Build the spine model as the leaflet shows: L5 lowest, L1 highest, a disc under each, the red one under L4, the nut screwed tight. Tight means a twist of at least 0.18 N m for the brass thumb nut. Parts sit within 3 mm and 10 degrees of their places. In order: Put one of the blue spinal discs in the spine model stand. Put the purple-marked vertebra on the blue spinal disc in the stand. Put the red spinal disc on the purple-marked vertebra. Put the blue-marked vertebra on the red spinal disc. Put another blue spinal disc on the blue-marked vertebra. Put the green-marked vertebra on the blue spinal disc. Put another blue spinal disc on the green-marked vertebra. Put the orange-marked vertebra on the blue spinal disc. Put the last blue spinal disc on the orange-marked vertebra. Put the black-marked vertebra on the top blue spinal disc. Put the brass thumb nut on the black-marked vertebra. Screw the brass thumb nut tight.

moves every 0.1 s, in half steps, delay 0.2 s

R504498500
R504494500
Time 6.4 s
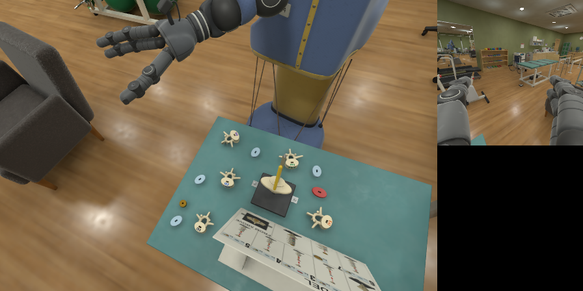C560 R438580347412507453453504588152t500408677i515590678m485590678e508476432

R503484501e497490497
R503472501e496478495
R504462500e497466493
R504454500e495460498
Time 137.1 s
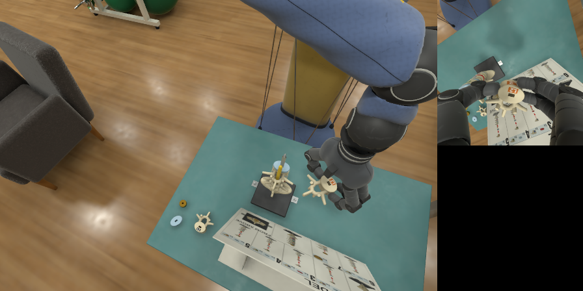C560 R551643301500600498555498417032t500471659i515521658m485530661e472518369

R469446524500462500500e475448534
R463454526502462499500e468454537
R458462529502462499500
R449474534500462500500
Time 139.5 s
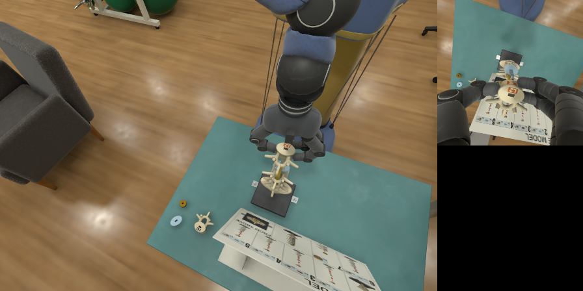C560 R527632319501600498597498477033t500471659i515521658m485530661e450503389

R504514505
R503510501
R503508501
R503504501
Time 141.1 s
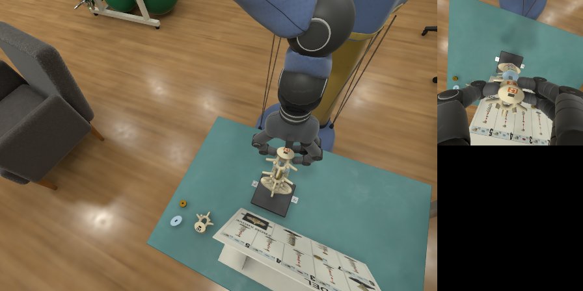C560 R528641321500600497597499477033t500471659i515521658m485530661e451508386

R504506500
R504516500
R503532501
R503544501m500490496
R503548501
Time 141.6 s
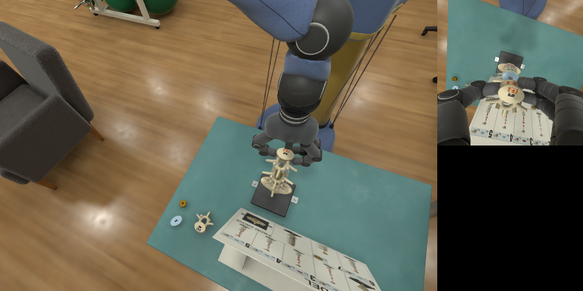C560 R528642321500600497597499477033t500471659i515521658m485530661e451510385

R503542501
R503530501498500501500t500507498i500498499e502522490
R503516501e502510495
R503504501i500497499m500489496
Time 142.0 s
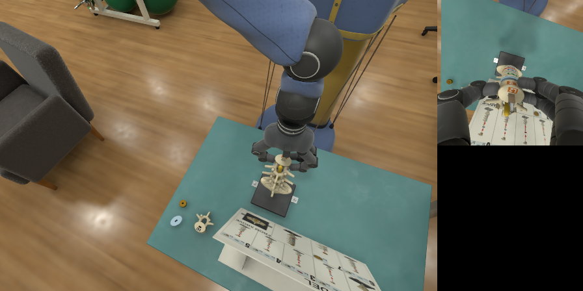C560 R528652321501600498597499477033t500471659i515521658m485530661e451517383

R503500501t500506498i500498499m500490496
Rt500507498
Rt500506498
Rt500505499m500492498
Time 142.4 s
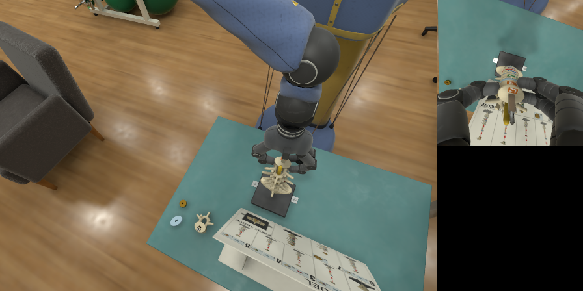C560 R528655321500600497597499477032t500471659i515521658m485530661e451518382

Rt500502500i500499500m500497500
Rt500499500i500501500m500501500
Rt500498500i500502500m500502500
Rt500497500i500504500m500503500
Rt500495500i500505500m500504500
Rt500493503i500512504m500507506
R504486505t500495502m500504503
R508474509i500508503m500501500
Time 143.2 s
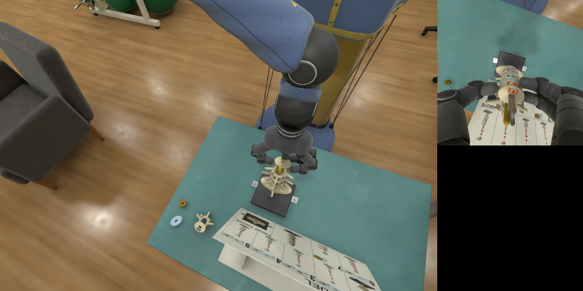C560 R528655321500600497597499477042t500466659i515526658m485534661e451518382

R515466524
R522464541i500502501
R527466563e490476517
R520472578500498500500e484474524
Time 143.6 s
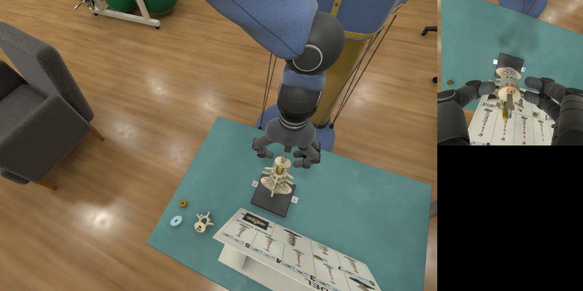C560 R529650325500600496597499477051t500462661i515535662m485537663e450515384

R477478568502492499500
R430482545503486501500
R400490521503484501500
R393500504502484499500e440500563
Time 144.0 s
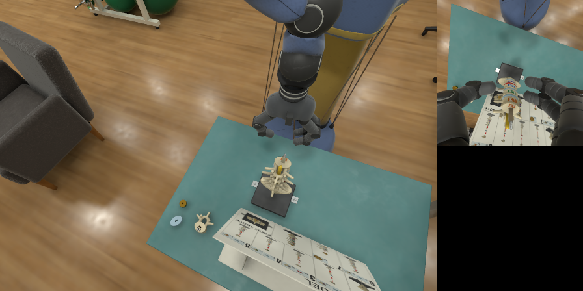C560 R528644339500600496598499481052t500462661i515536662m485537663e446509390

R396512485502482499500e450506552
R401524470503482501500e464516533
R407536461503482501500e473526518
R410542456501484502500e477528512
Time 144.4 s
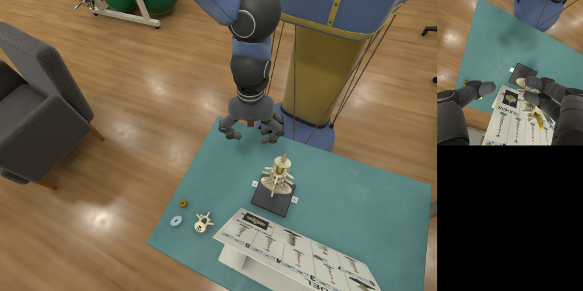C560 R505646338501600497600499494052t500462661i515536662m485537663e433508403

R413546454499484503500e486532502
R418548450499484503500e490534496
R421550447499484503500e496538486
R423552446499484503500e501538482
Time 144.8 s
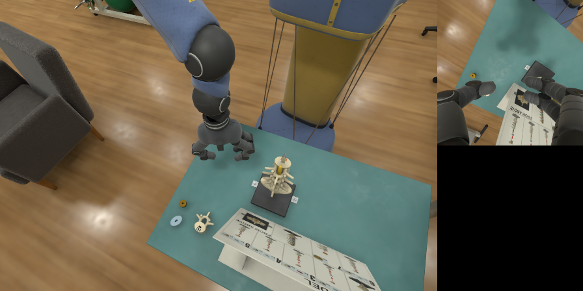C560 R485655328501600499600499507052t500462661i515536662m485537663e428514405

R426554442499484503500e502546480
R428556444498484501500e493570483
R426554444498484501500e496574480
R426556444497484503500e506566473
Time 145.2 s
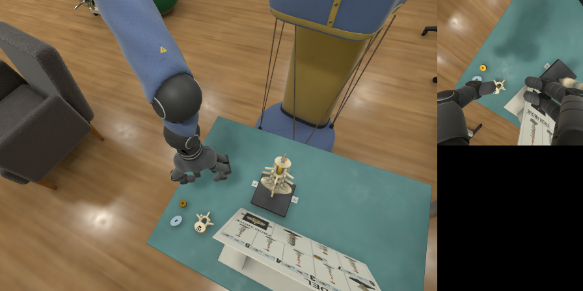C560 R468667316501600500598499519052t500462661i515536662m485537663e428522402

R427554442497484503500e508576473
R429556441499484503500e512582471
R431558445499486503500
R437562449497486503500e526578465
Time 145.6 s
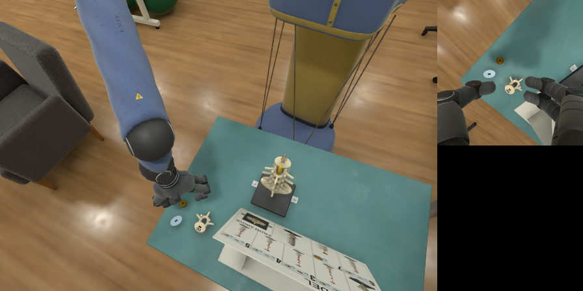C560 R452680303501600500595499531052t500462661i515536662m485537663e428536397

R452568458497488503500e523584468
R463570470497492503500
R482554484
R498536494
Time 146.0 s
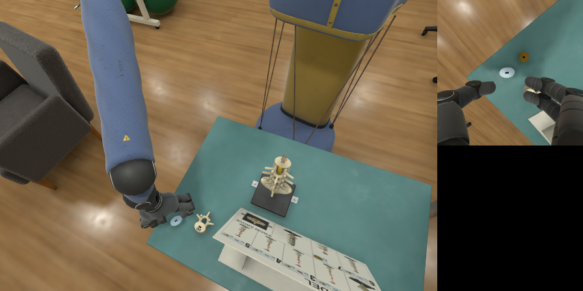C560 R439694293501600500592499540052t500462661i515536662m485537663e433552391

R504516498
hold
hold
hold
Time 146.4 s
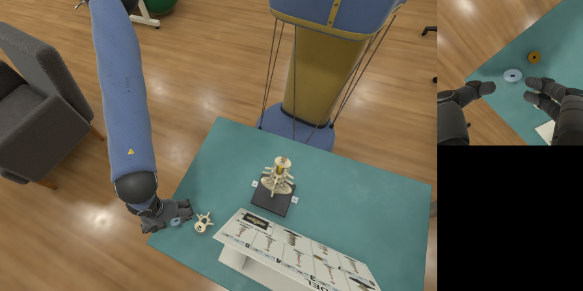C560 R437701292500600499591500541052t500462661i515536662m485537663e435559388

R505506502t500502498i500499498m500498498
R505518502t500503499i500499500m500498500
R507530501t500501498i500499498m500498498
R507538501502502499500t500501500i500499500m500499500e517548489
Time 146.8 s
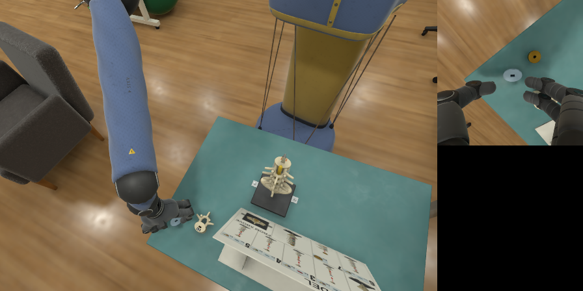C560 R437702292500600499591500541050t500463660i515535661m485536662e435560388

R505538502t500503499i500497499m500497499e513558495
R503534503t500500499i500500499m500500499e511550495
R503526501e512532497
R503516501t500498500e512524493
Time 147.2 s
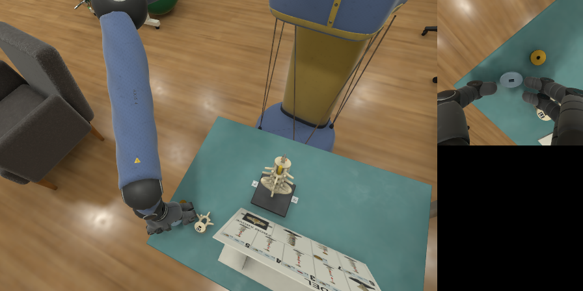C560 R438711292501600500592499540045t500466659i515533661m485533661e437568387

R503506501
hold
hold
Rt500504500i500496500m500496500
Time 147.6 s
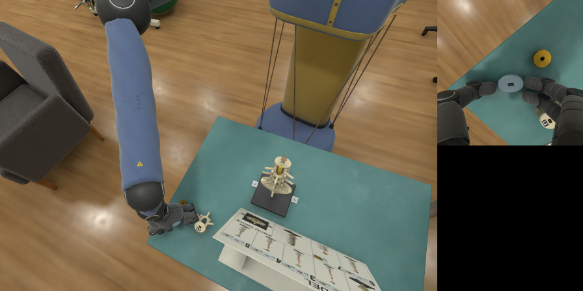C560 R438714292501600500592499540048t500464658i515534660m485534660e438571387

Rt500510500
Ri500495500m500495500
Rt500500501i500500501m500496500
Rt500498500m500496501
Rm500496501
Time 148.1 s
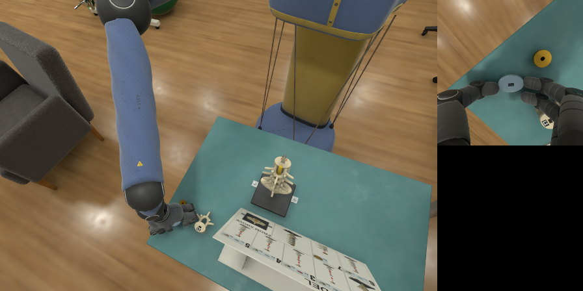C560 R438714292500600500592500540039t500470659i515533660m485530660e438571387

Rt500503499i500498500m500500499
Rt500506498i500497499m500499499
R503492501t500507497i500495498m500498498
R503480501t500506498
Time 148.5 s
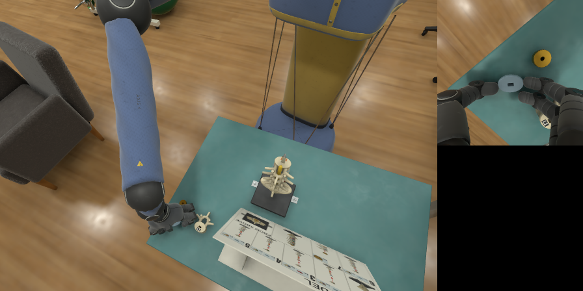C560 R438714292500600500592500540039t500468659i515532660m485527660e438571387

R503458501i500493498m500498499
R503442501
R503444501t500505498m500499500
R503460501m500499500
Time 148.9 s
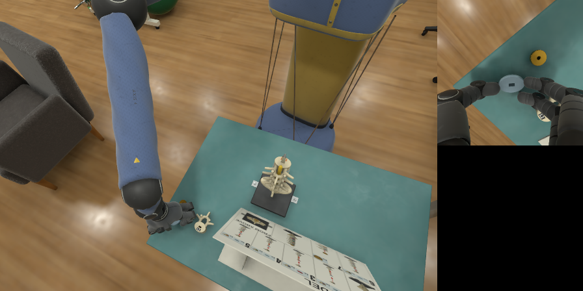C560 R438708292500600500592500540036t500470658i515533660m485524658e436569388

R503478501
hold
hold
hold
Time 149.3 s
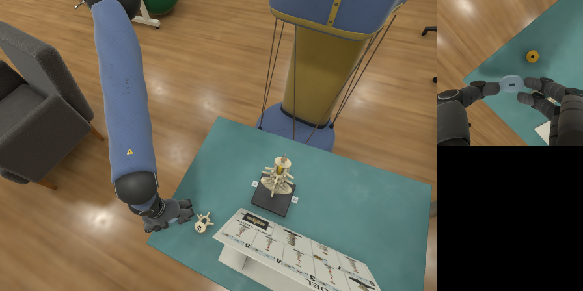C560 R438702292500600500592500540035t500471658i515533660m485524658e434563389

hold
hold
hold
R501496502
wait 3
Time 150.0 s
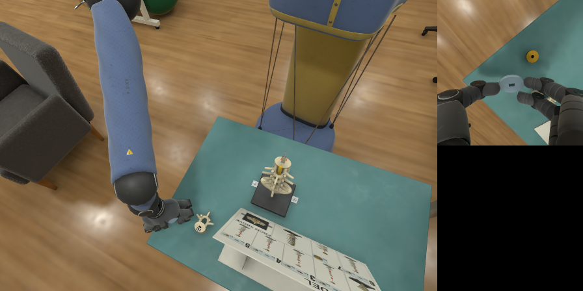C560 R438702292500600500592500540035t500471658i515533660m485524658e435563389

R504484500
R508468503500502500500
R519442505500508500500
R536424509500514500500
R556416513501518502500
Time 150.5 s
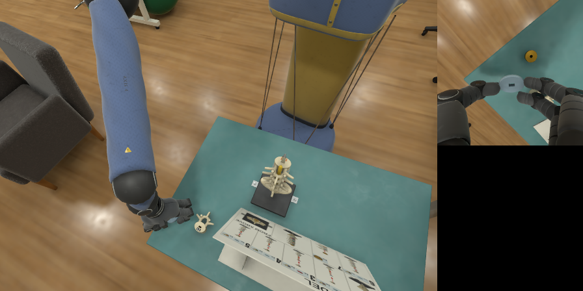C560 R438699292500600500592500540035t500471658i515533660m485524658e434561390

R568414517500524500500e491452510
R575414518502528499500
R577414517502528499500
R578418519502528499500
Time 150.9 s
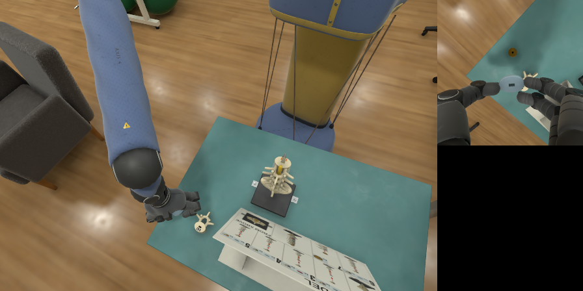C560 R448682295500600499596501527035t500471658i515533660m485524658e430551394

R578418519502528499500e504464500
R580418518502528499500e517438493
R584418519502528499500e518438492
R587422520502528499500e518448492
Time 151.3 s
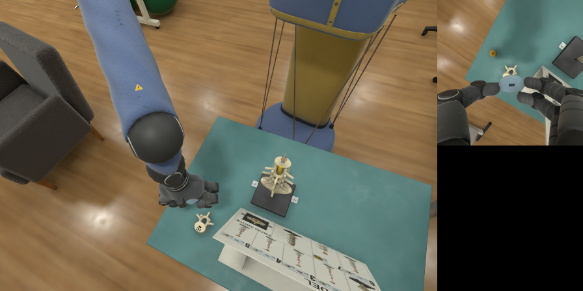C560 R464665299499600499600501506035t500471658i515533660m485524658e428542396

R589428521501528497500e526440489
R590432523501528497500e531444485
R594436521502528499500e536442483
R599442523502530499500e540444481
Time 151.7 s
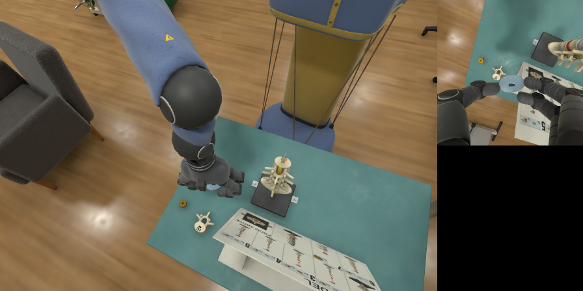C560 R481649304499600498599500485035t500471658i515533660m485524658e432527395

R599446523502530499500t500505499i500492498e537458480
R602450524501528497500e535468481
R602454524501526497500e545456479
R597464524502526499500e547458478
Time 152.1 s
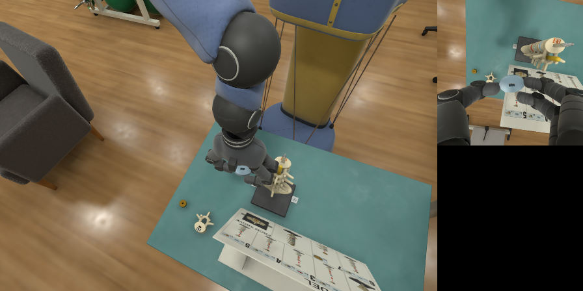C560 R501636309499600499593501464035t500471658i515533660m485524658e440515392

R587476522502524499500e536480478
R558496514502516499500e520506481
R529512507
R512512502499502498500
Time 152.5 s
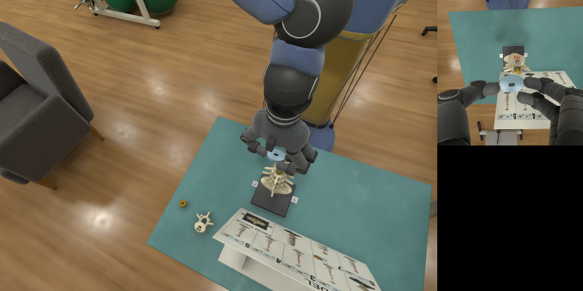C560 R521629314499600499585500447035t500471659i515533660m485524658e449507388

hold
hold
hold
hold
